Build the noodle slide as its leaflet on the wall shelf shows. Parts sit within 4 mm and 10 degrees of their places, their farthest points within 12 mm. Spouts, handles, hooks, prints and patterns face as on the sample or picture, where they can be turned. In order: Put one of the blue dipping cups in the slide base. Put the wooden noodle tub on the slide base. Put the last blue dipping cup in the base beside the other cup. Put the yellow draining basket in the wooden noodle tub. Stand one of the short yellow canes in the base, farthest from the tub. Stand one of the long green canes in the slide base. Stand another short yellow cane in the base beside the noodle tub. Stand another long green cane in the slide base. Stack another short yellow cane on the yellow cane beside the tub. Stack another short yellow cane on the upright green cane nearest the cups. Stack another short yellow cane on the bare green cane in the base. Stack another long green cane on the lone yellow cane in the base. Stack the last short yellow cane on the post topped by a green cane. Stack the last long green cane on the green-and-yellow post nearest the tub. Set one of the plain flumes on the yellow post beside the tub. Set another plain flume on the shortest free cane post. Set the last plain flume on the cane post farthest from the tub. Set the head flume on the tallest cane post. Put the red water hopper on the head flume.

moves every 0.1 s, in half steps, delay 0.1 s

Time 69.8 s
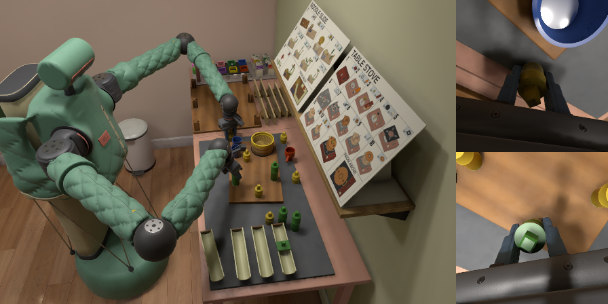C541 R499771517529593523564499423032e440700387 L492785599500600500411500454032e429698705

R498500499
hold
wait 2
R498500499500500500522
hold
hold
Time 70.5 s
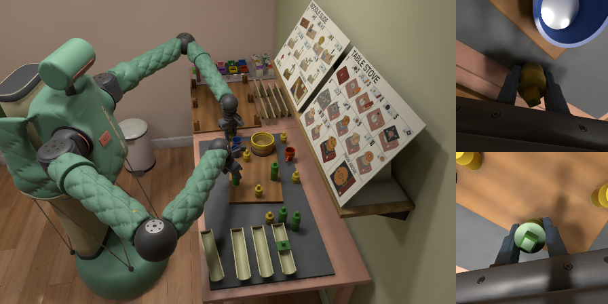C541 R499771517529593523564500423036e440700387 L492785599500600500411500454032e429698705

hold
hold
hold
R496492495 L498492499
R493482493 L498480499
R488464489 L499458494500502500500e506484495
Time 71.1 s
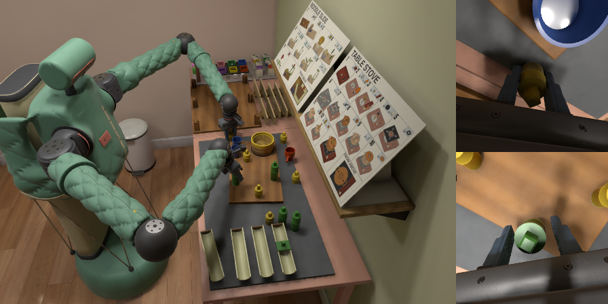C541 R498771517529593523564499423054e439699387 L492784600500600500411500454032e429697705

R481444485 L500434490500504500500e510472490
R477432477502504501500 L507416476500510500500
R477434470502510501500 L515410457502516501500
R483448457502518501500 L526418438502520501500
R498460443502526501500e469482471 L534432419500522500500e568466433
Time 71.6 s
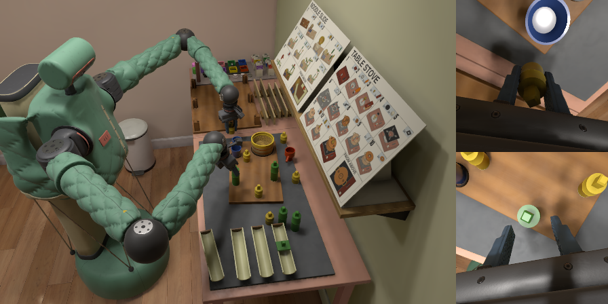C541 R494757511530593522560500420054e433692380 L494766593500600500408500462032e434689700

R513474431501532503500 L538448405500522500500
R529486426499536502500 L540464399500520500500
R541498426500538500500 L540480399498520499500
R546508430500536500500 L540494403498520499500e573498412
R552514431498538499500 L537504411498520499500e566502414
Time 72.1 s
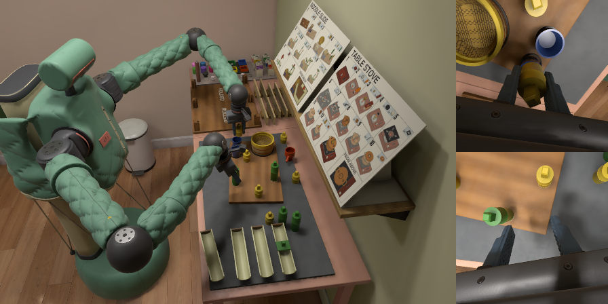C541 R500753493534593513533501406054e425691373 L504757569500600500402500480032e452684679

R554520435498538499500 L531512427498516499500e554508425
R557526438498538499500 L521518449498512499500
R557528442498538499500 L512514469498508499500
R555530445498538499500e515514510 L505508486
R551534450498536499500e516514511
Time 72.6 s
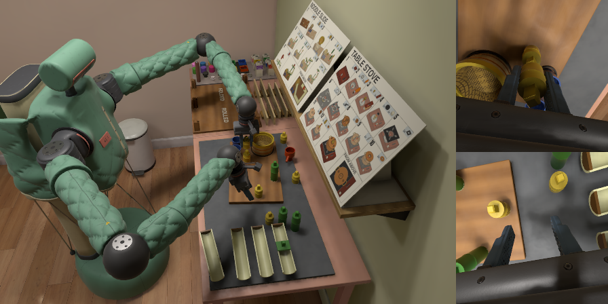C541 R515760476536593500499501400054e424694373 L511760553500600500400500492032e460685668

R547534457498532499500e522518517
R538532466498526499500e520518516
R527520475498520499500
R517512485500514500500
R506504495
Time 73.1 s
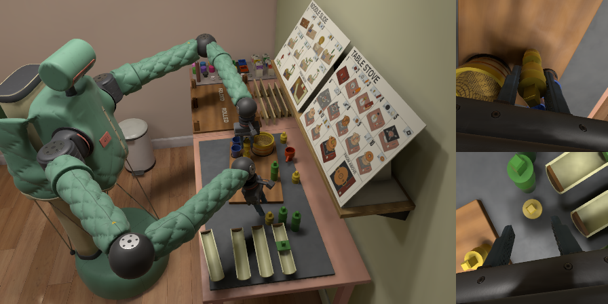C541 R526768466535593491475500403054e427697375 L511761553500600499400500492032e460685668

R501500498
R500498500498502499500
hold
hold
hold
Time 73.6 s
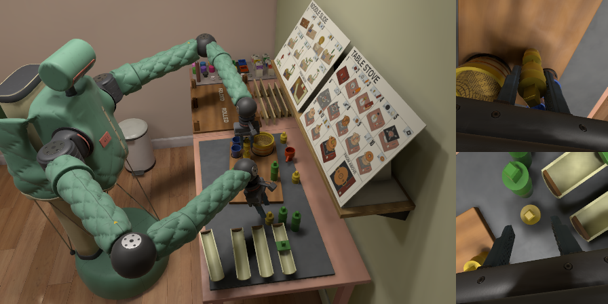C541 R527769466535593490472500404054e427697375 L511761553500600499400500492032e460685668

R497496501
hold
R496496502 L498496503
hold
R498496503
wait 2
L497508501
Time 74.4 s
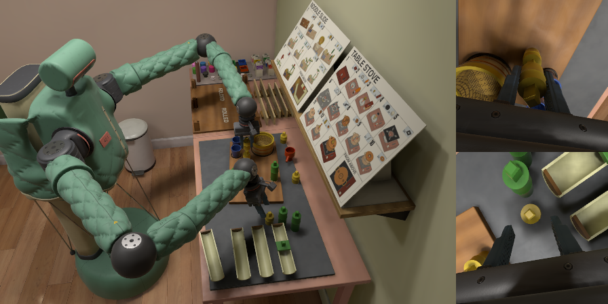C541 R526769466535593490472500404054e427697375 L511761553500600499400500492032e460685668

L497518501503500499500
R502506501 L499528502
R507520500501498498500 L499532502
R514540497 L498528503
R519552496 L499520502
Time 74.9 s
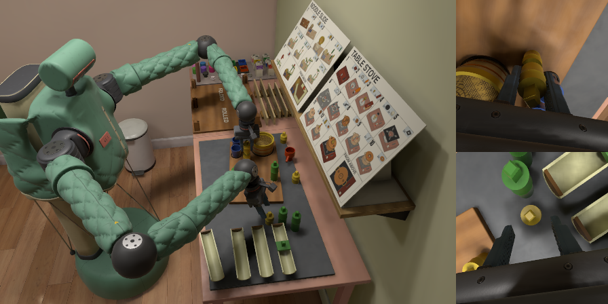C541 R527772466536593490473500404054e428699375 L511766553500600501400500492032e461688667

R521554495 L499522502
R519546496 L499524502
R511528498 L497524501
R504516501500500500460 L496524502
R502506501500500500460 L496528502
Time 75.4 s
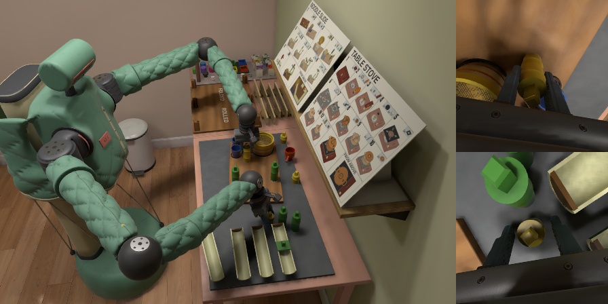C541 R532784464536593490473500404054e430705377 L511769553500600501400500492032e461689667

R502500501500500500460 L498530503
R502498501500500500467 L499518502
L499504502
L499500502
hold
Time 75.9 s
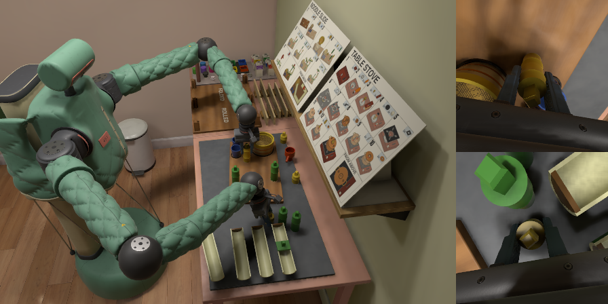C541 R532784464536593490473500404032e431705378 L511769553500600501400500492032e461690667

R497498501
hold
L496500502498500499522
hold
hold
hold
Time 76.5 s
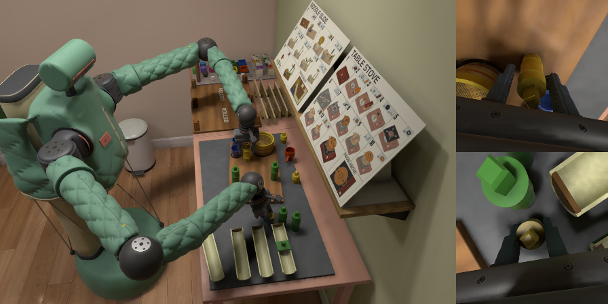C541 R532784464536593490473500404032e430705377 L511770554500600500400500492054e461690667

R497496501 L499494502
R497486501 L499484502e506492487
R496472502 L499472502e504486491
R489452512500502500500 L497450501500502500500
R480436525500506500500 L497438505503504499500
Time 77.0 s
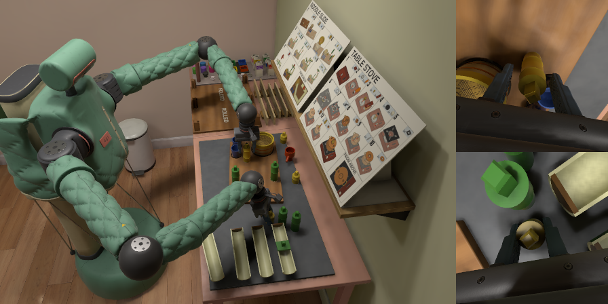C541 R532781465536593491473500404032e430702377 L511766554500600500400500492054e460686668

R468426543500508500500 L500436517504510501500
R458426558500508500500e525468527 L506450531506516502500
R452432569499510502500 L520462548508524498500
R451436575500510500500 L535474563511532498516
R447442580500510500500 L553488571514536497500
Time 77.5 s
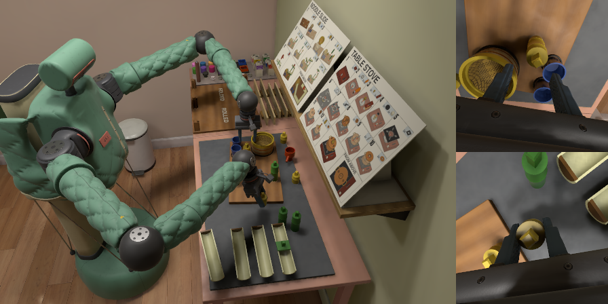C541 R523763478535593488466500406032e434694382 L514753561501600506400500506054e457681671

R445444581500510500500 L565498571515536496500
R445448584499512502500 L573508570515536493500e503502495
R443454582500512500500 L577516565512536494500
R443464582500510500500e544478559 L583522559510536492500
R446474579500510500500 L584532555509536494500
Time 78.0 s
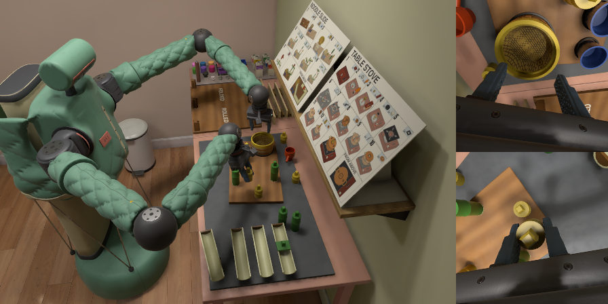C541 R509751499534593484457501410032e444687393 L533755578508598516408502539070e456681673

R451486571500510500500 L586538547505536496500
R463498554500508500500 L582542539503532499500
R474504538500506500500 L572542530502526501500
R483504522500504500500 L557536520502520501500
R490502508502502501500 L535522509499514502500
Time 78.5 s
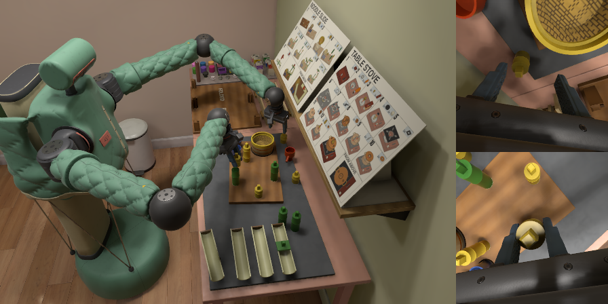C541 R500749515533593481450500413032e451685404 L554766589513598516422500563070e460688670

L518510505499508502500
L506504502500504500500
hold
hold
hold
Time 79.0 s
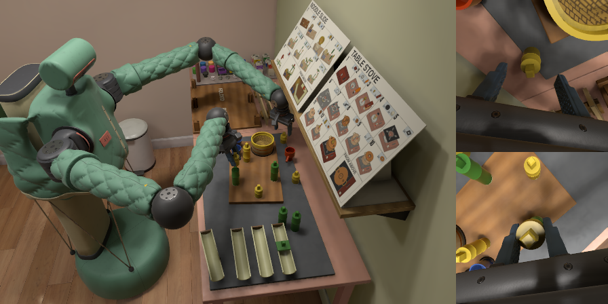C541 R499750515532593482450500414032e451685404 L558769591513598515426500567070e460690669

hold
L499496497
R498498496 L499496494
hold
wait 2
R497508501
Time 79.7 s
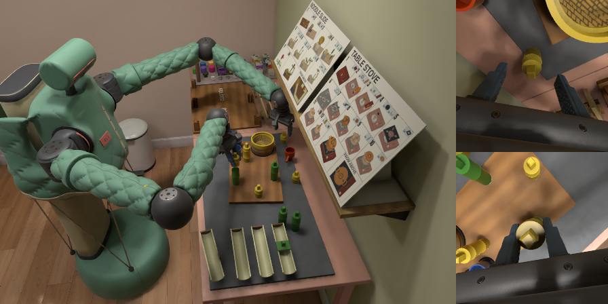C541 R499750515532593482450500414032e451685403 L558769590513598515426500567070e461690668

R497518501500498500500
R497528501 L500506500
R498530499 L502520504
R498526499 L503540507e514526483
R498522499 L506552509e515532481
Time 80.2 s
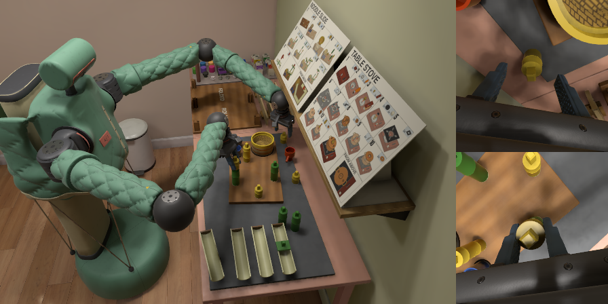C541 R499756515532593482451500413032e452689404 L559773591513598515426500567070e461692668

R499520497 L505554506e511534484
R499522497e503518502 L504546505e511532484
R501520496 L502528504
R502522497 L502512501498500499460
R502528497 L500508500500500500460
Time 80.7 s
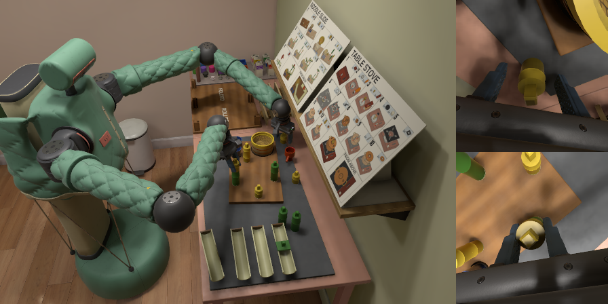C541 R499758515532593482451500413032e452690404 L560784593513598514426500567067e462696667

R503530495 L500504500500500500460
R502518497 L501500498500500500460
R499506497 L500500500500500500490
R499502497 L498500499500500500490
L498500499500500500490
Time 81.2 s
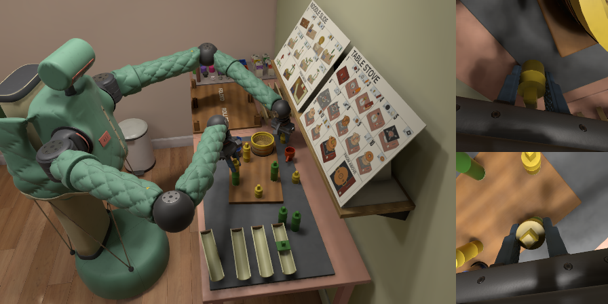C541 R499758515532593482451500413032e452690404 L560784593513598515426500567032e462697667

hold
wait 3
R498502499500500500522
hold
hold
hold
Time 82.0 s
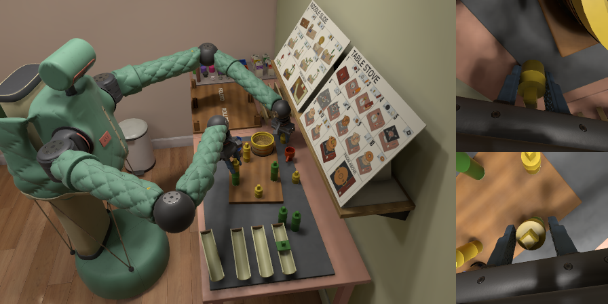C541 R499759515532593482451500413054e452690404 L560784593513598515426500567032e462697667

R496492499 L497494501
R493482500 L497482501
R488464504 L497462493501500498500
R480446508 L496442478501498496500
R481434506503500499500 L492430458501496491500
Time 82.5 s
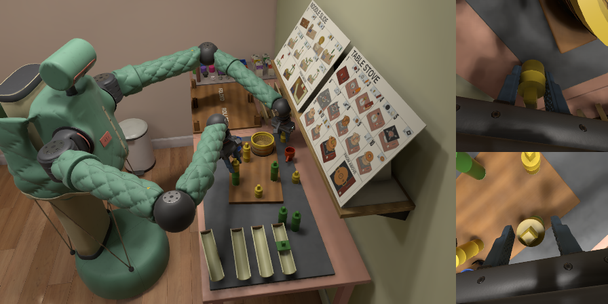C541 R497754516532593482451500413054e451687404 L560780592514598515426500567032e462694667

R493434500504500501500 L490428437502496489500
R507442486506502502516 L486434418503496488500
R520458470508504503500 L482442410503494488500e526470445
R524478454508504506500e476506464 L475448405502492489500
R523498438505502506500e470514452 L471450405501490491500
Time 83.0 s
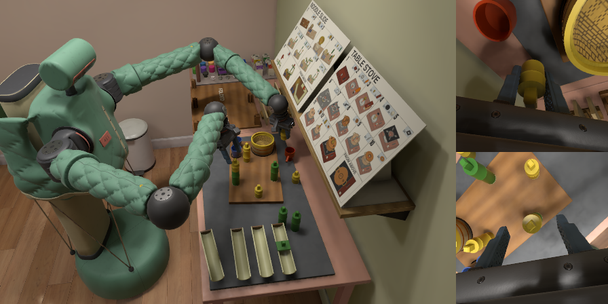C541 R499741513530594486449504414070e447683398 L557764573523596517423507563032e465684658

R515522428503502507500 L466454404501488496500
R503548425503500509500 L464460407498486499500
R492566427502500511500 L462462404499484502500
R482574434500498510500 L463464402498484503500
R476570447502496508500 L466468401497482508500
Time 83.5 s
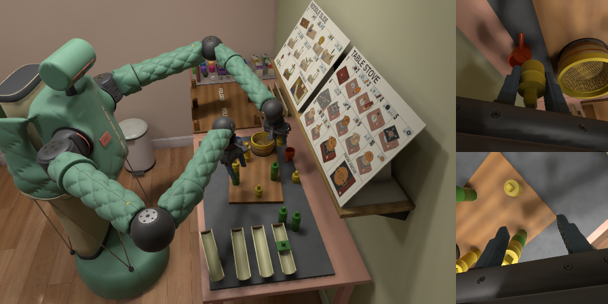C541 R500751495522597489448502414070e437691384 L548753548523595520416509553032e471678642

R477556460503496507500 L469474404495480511500
R484538474501498506500e485520483 L475484413495482511500
R489524485 L481494429495484511500
R492512494 L487500448496488509500
R496502499 L491500467497492508500
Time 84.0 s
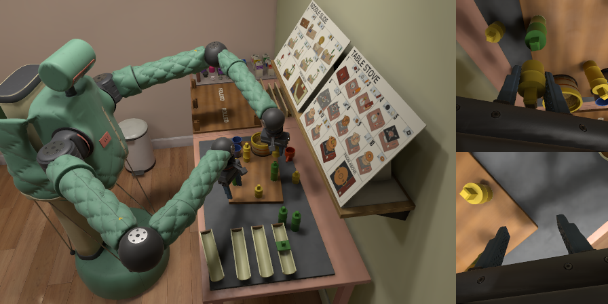C541 R496764486518598490450501413070e431696379 L542749526510598520408502539032e476680625

L494500484498494503500
L496498495
hold
hold
R499498502
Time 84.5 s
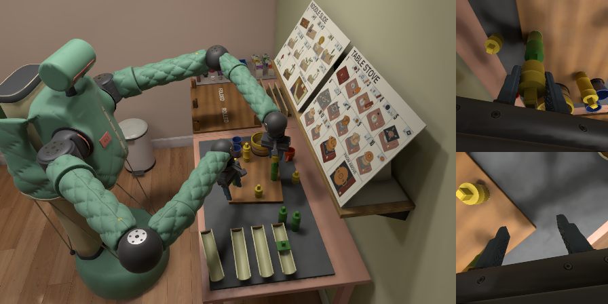C541 R496764485518598490450501413070e431696378 L541750522507598519407500536032e477680623

hold
hold
R499496504 L498498506
hold
R499498504 L498498506
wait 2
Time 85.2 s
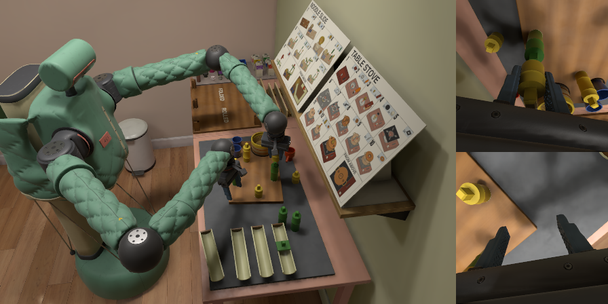C541 R496764486518598490450500413070e432696379 L541750523507598519407500536032e476680623

L497498501
L497506501
L496516499497498501500e506516487
L497526501
L498530503
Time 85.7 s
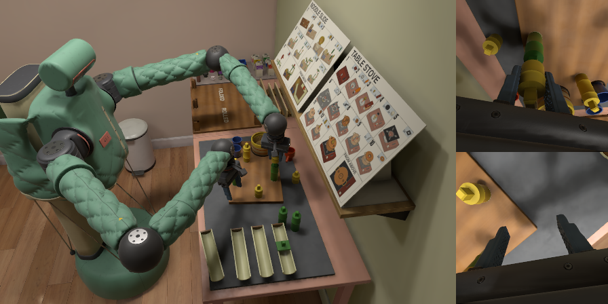C541 R496764486518598490450501413070e432696379 L541753522507598518406500535032e477681623

L498528503
L498522503
L498526503
L499526504
L499524504
